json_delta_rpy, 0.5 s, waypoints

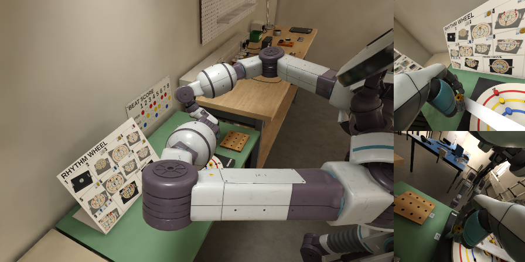R 681 -153 138, 0 -1 -100, -100 7 0, 17, tips 21 40 152, 34 78 154, 8 76 154. L 679 142 136, 0 1 -100, -63 -78 0, 17, tips 22 -41 152, 34 -76 154, 8 -79 154. Base. Camera 246 748 923, 39 -70 -60, -89 -46 -4

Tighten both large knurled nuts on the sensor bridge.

{"right": {"position": {"x": -1.3, "y": -2.4, "z": -3.4}, "rotation": {"roll": 0.3, "pitch": 0.1, "yaw": -47.7}, "grip": 0.01, "thumb": {"thumb_x": 2.8, "thumb_y": 22.6, "thumb_z": -7.2}, "index": {"index_x": -1.4, "index_y": -10.1, "index_z": -3.3}, "middle": {"middle_x": -0.1, "middle_y": -11.0, "middle_z": -4.2}}, "left": {"position": {"x": -0.3, "y": 1.7, "z": 1.2}, "rotation": {"roll": -0.1, "pitch": -0.1, "yaw": -57.0}, "grip": 0.01, "thumb": {"thumb_x": 0.9, "thumb_y": -18.6, "thumb_z": -5.9}, "index": {"index_x": -2.0, "index_y": 8.2, "index_z": -2.1}, "middle": {"middle_x": 0.4, "middle_y": 10.6, "middle_z": -3.7}}}
